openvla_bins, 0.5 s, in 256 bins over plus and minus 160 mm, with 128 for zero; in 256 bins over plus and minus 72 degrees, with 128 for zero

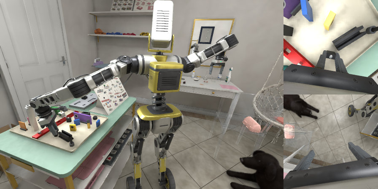R 687 -200 1179, -4 93 37, -96 6 -27, 110. L -532 228 782, 16 89 42, 29 37 -88, 27. Base. Camera 560, 4 -93 -37

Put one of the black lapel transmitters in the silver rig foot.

128 128 128 128 128 128 255 129 104 129 128 130 129 0 128 128 128
